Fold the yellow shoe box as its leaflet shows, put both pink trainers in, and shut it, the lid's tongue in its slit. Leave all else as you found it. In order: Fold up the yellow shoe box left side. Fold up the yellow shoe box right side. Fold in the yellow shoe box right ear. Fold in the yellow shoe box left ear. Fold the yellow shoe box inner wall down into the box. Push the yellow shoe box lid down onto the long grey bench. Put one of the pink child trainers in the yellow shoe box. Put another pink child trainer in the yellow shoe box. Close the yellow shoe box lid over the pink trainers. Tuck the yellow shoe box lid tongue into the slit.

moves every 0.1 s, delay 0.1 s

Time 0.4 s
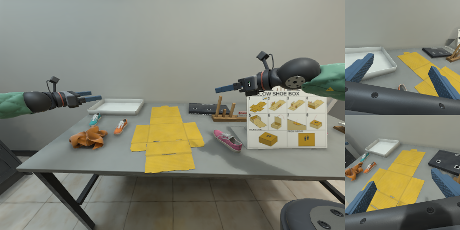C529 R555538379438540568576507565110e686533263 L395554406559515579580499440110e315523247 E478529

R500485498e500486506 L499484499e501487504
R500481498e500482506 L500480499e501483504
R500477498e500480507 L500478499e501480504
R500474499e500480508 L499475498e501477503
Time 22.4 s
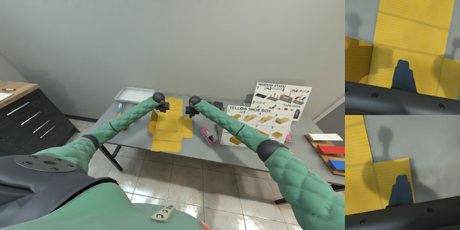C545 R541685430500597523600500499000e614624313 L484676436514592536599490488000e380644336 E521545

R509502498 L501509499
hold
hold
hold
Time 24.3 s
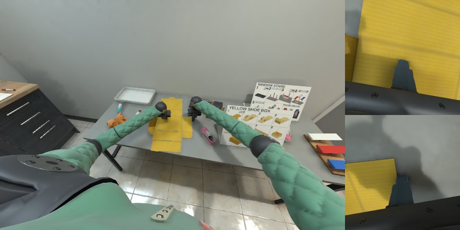C545 R545695429501600504600498504000e607622319 L486694436514592537599490488000e383649332 E521545

R496488499519500500500
R495489499518503501500e512512484
R495489499516506503500
R494489499513507508500
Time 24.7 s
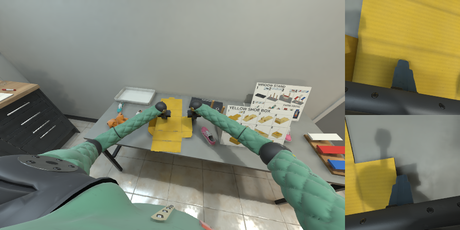C545 R544691430504595530600496500000e616626312 L485694436514592537599490488000e383649333 E521545

R493488498510506512500
R493488498506503515500
R492488499504500517500
R491487500503497517500
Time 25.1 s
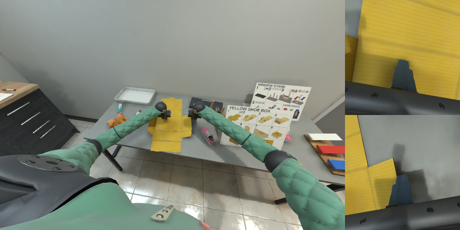C545 R542687430490591541599514493000e621631305 L485694436514592536599490488000e383649333 E521545

R488486500502495516500
R484486500501494514500
R479487501501495511500
R473489501501497507500
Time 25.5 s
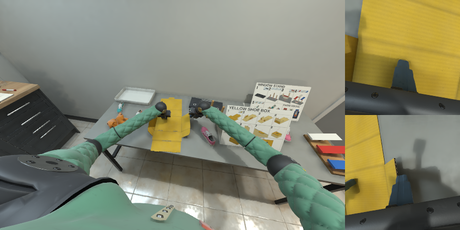C545 R539682431471586542594533499000e623634301 L485694437513592537599490489000e383649333 E521545

R468493501
R464496501
R462500501
R463506501
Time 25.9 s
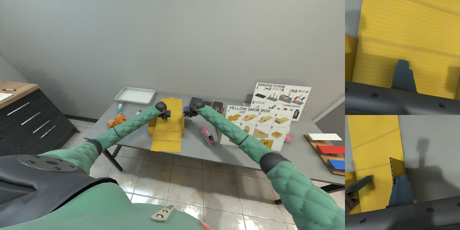C545 R524679432465584542592538501000e617635304 L485694437514592536599490489000e383649333 E521545

R467511501
R473514500
R482512499
R500498495
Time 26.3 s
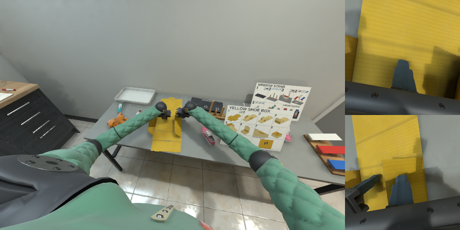C545 R511684433465584542592538501000e607637308 L486694436514592536599490489000e383649333 E521545

R517483490
R530481483499499498500
R538486475499498494500
R538496467499498493500
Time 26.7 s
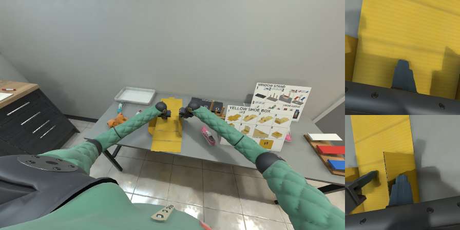C545 R520679428467585541593536502000e613636305 L486694436513592536599490488000e384649333 E521545

R536505460498498493500
R519513455495499496500
R501517453493499499500
R492520453492499500500
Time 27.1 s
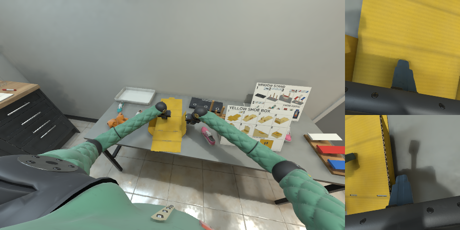C545 R530683410473589536596529502000e627636295 L485694437513592537599490488000e383649333 E521545

R491520454491499500500
R492519454491500501500
R493519456492500501500e504509486
R496511473495499500500
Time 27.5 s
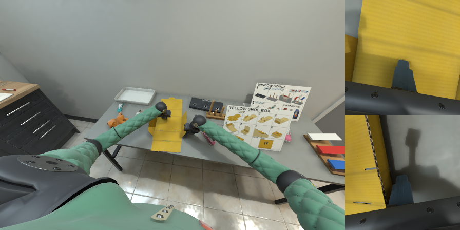C545 R527692390472593525596529499000e630642287 L486694437514592537599490489000e383649333 E521545

R499503490498499500500
hold
R501499499
hold
hold
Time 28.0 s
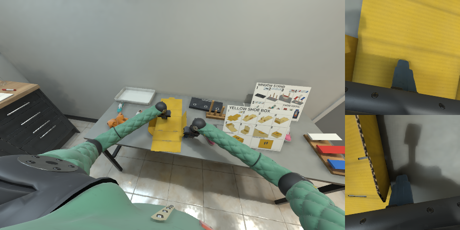C545 R526694386472593522596529499000e631643285 L486694437514592537599490489000e383649333 E521545

hold
R501499499
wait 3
R484496499
R469493499501500500500
R466492503505500500500
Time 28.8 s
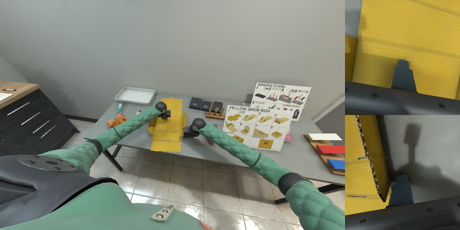C545 R523693386471593522596529499000e629643286 L485694437513592537599490488000e383649334 E521545

R474492508508500499500
R480490514509500498500
R485486519509501497500
R490483522507501496500
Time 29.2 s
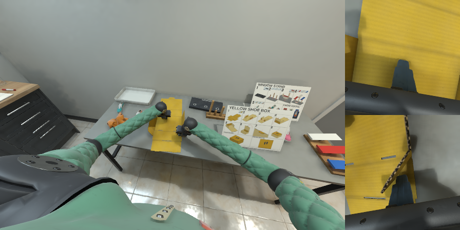C545 R512690390473591531596528502000e622645291 L486694437514592537599490489000e383649333 E521545

R494482522505501496500
R497487521
R501495519
R505499518
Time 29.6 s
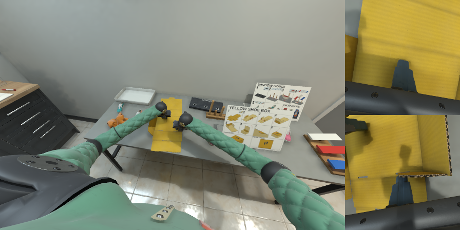C545 R509684399478590537597523502000e617642298 L486694437514592537599490488000e384649333 E521545

R507499515
R509500512
R508500510
R497498509
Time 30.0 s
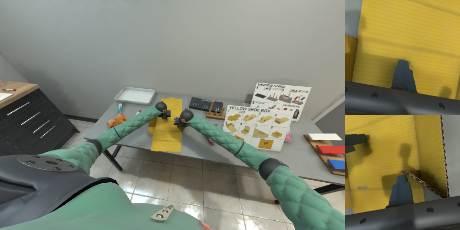C545 R511685406478590537597523502000e616640300 L486694437514592537599490489000e383649333 E521545

R482495507
R472494497 L502499499
R470490490500500500510 L500494495
R489478502498500500508 L493488475e489501489
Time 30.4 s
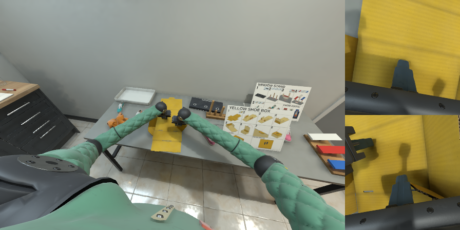C545 R507684409478590538597523502000e610640304 L486694437514592536599490488000e383649333 E521545

R509465520497500501513 L486484453
R521461529495500502500 L484486441
R526467531494500503519 L486489439499500499500
R534479533494501503500 L490494437
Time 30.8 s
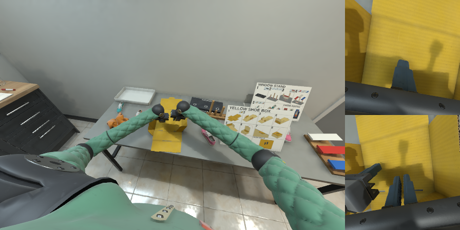C545 R505672415477591533597524501013e609634309 L481689420514592537599490488000e373648324 E521545

R540492532493502503512 L494498438498500499500
R543497532492502504500 L494499437498500499500
R539501530493502504500 L491499441497501498500
R524514521496502502500 L475501454495502496500
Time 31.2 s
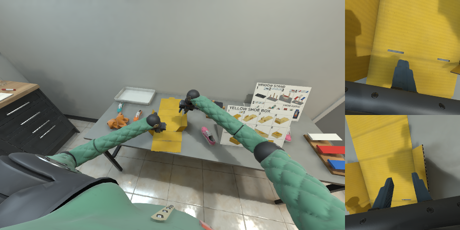C545 R522667430472593523596529496037e611626314 L477688393516592535599488489000e360646311 E521545

R506528510498501501500 L459504471493502493500
R494535504 L446505486491503492500
R491532501500500499463 L447505501491503492500
R495520499 L465508522493502494500
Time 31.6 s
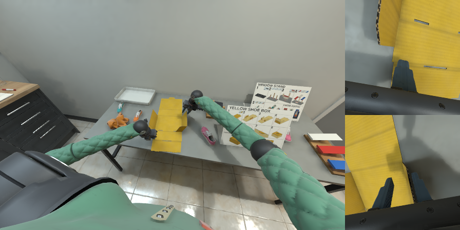C545 R527675436470594519595532493037e607627316 L464689380523593527597479487000e340630300 E521545

R499506499 L486511536496501496500
L498507527
hold
L500498499500500500500
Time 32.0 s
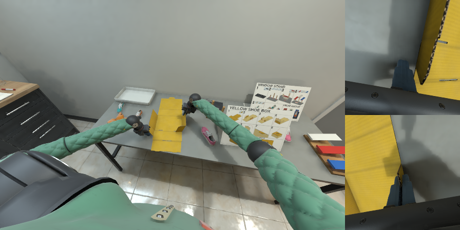C545 R526683436471594519595531493002e606629316 L452694391532593518595470487000e337624302 E521545

hold
hold
hold
hold
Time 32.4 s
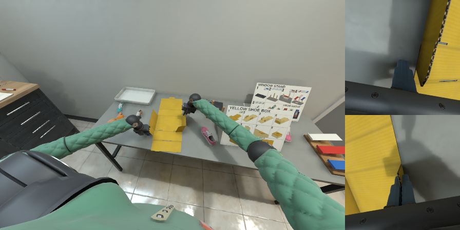C545 R526683436471594519595531493002e605629316 L452694391532593518595470487000e337624303 E521545

hold
hold
R500500498 L517496495
R500501498 L533493493501500501500
R500501499 L535492498505500501500
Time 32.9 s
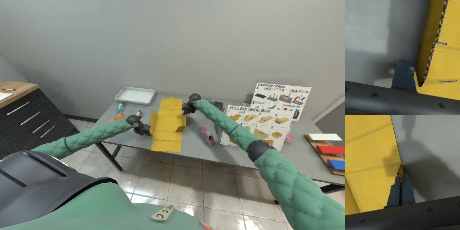C545 R526683436471594519595531493002e606629316 L455693390532593518595470487000e339626303 E521545

L528492505508500500500
L523490511510500501500
L518487517510499502500
L513484520507499503500
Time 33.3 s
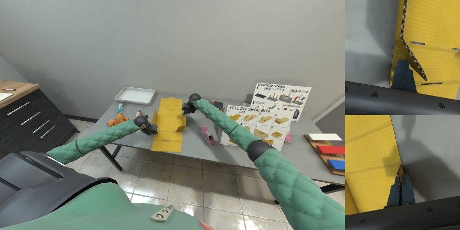C545 R525683437471594519595531494002e605629316 L467690393530591527595473484000e347635306 E521545

L510483521504499503500
L506488520503499502500
L503495518
L499498517
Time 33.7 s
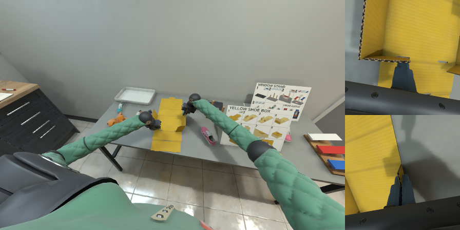C545 R525683437471594519595531493002e605629316 L471685402526590534596478484000e353639311 E521545

L496499517
L494499514
L495499511
L505497508
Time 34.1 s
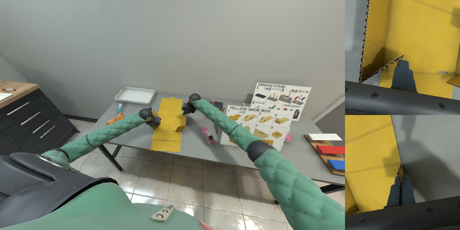C545 R525683437471594520595531493002e605629316 L470685408526590535596478484000e355639314 E521545

L519495504500500500500
L529493493
L530493479
L519491462502498498500
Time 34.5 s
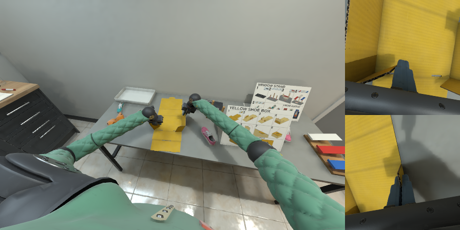C545 R525683437471594520595531493002e605629316 L475684411526590534596478484000e360643317 E521545

L505492447503497496520
L491494442503497495500
R499501498500500500500 L482497445502497494540
L478500448502498494540e464479462
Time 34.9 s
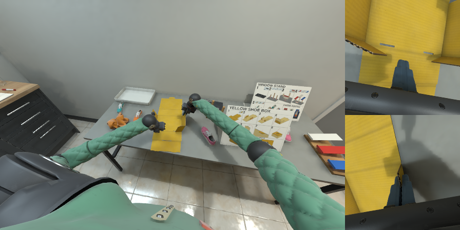C545 R525683436471594520595531493002e605629316 L479681390529588538596474487001e354644306 E521545

L476501452501498495540e463473466
L477501458500498496531e465466475
L479501460501498496500e468465477
R500501494 L479502462501498496526e470463480
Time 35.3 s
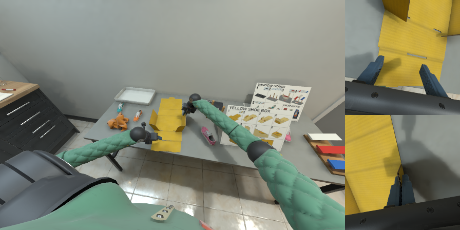C545 R525683437471594520595531493002e605629316 L469681370535584541594466490073e338631291 E521545

R500501485 L480503463500498496500e473464482
R499501477 L481502465500499496500e478467480
R499501473 L482509465501499497511e483477474
R499501472 L483521466501499498500e491492466
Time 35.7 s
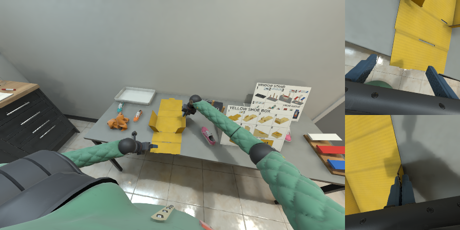C545 R525683432470593520595532493002e609631313 L460683354539582542591460492099e326616280 E521545

R499501473 L484530467500499498500e501513443
R500501483 L485538470e513530426
L487542474e521533429
L493528484e516521459
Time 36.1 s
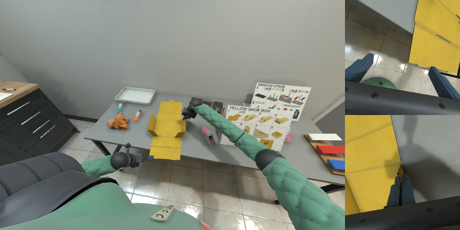C545 R524683423470593520595531493002e614634308 L453693342541580543590458493110e325619255 E521545

L498511494e507509487
Le501503502
hold
hold
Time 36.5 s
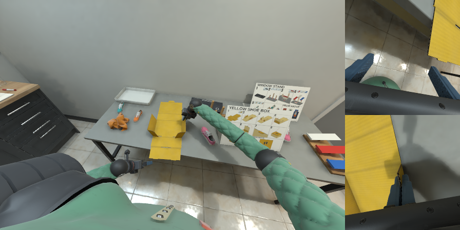C544 R524683423470593520595531493002e613634309 L451703338541580543590458493110e329625244 E521545

hold
L506510506e514521495
L512521513e530542486
L515526516e539550482
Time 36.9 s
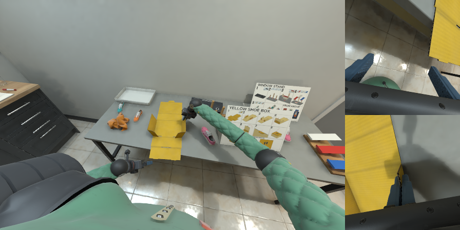C544 R524683423471594520595531493002e613634309 L451705339541580543591458493110e332628243 E521545

L513521516501499500500e538543485
L508501515e522524499
L504480514500500501500
L501465513499500502500
